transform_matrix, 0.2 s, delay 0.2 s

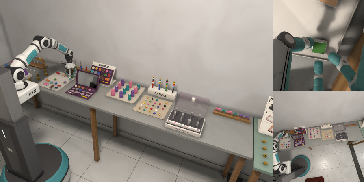R 729 44 43, -1 0 -100, 75 -66 0, 37, tips 0 -26 146, 111 -36 130, 16 22 147, -16 22 146, -111 -36 131. Base. Camera -910 -1374 1219, 78 32 -55, 40 -92 4
matrix: 0.664 0.748 -0.005 0.729 0.748 -0.664 0.001 0.044 -0.003 -0.005 -1.000 0.043; gripper: 0.037; thumb: 0.000 -0.026 0.146; index: 0.111 -0.036 0.130; middle: 0.016 0.022 0.147; ring: -0.016 0.022 0.146; little: -0.111 -0.036 0.131
base: 0.000 0.000 0.000

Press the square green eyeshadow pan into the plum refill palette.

matrix: 0.663 0.749 0.001 0.730 0.749 -0.663 -0.001 0.043 0.000 0.001 -1.000 0.040; gripper: 0.038; index: 0.113 -0.037 0.128; ring: -0.015 0.022 0.146; little: -0.113 -0.037 0.129
